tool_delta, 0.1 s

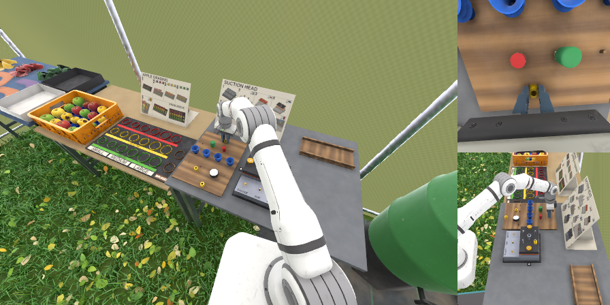R -18 708 685, 0 100 0, -92 0 40, 17. Base. Camera 737, 0 77 64, 100 0 0

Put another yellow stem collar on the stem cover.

R500499488500500500483 B500500500
